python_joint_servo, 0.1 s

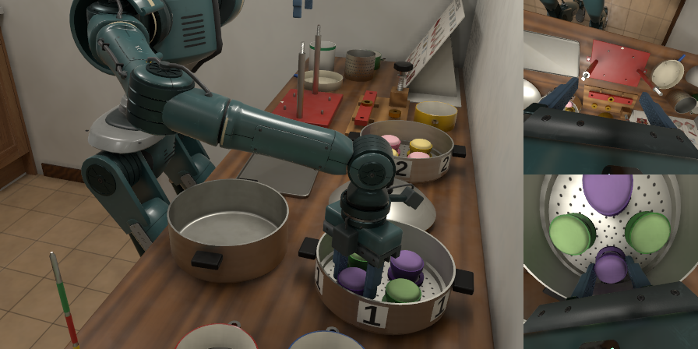R joints 83 50 -97 60 -89 78 -45, 554 -421 33, -1 -1 -100, 83 -56 0, 51. L joints -8 114 38 131 -53 94 -128, 282 281 298, 0 0 -100, 0 100 0, 110. Torso joints 383. Base. Camera 601 -1021 552, -27 83 -49, 95 32 0
right.servo_j([1.442, 0.867, -1.686, 1.050, -1.547, 1.353, -0.785])
right.gripper.move(0.051)
left.servo_j([-0.145, 1.995, 0.665, 2.279, -0.928, 1.641, -2.235])
left.gripper.move(0.110)
torso.move(0.383)
base.move(0.000, 0.000, 0.000)

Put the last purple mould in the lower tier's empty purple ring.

right.servo_j([1.437, 0.865, -1.685, 1.047, -1.548, 1.348, -0.786])
right.gripper.move(0.066)
left.servo_j([-0.145, 1.996, 0.665, 2.278, -0.927, 1.642, -2.235])
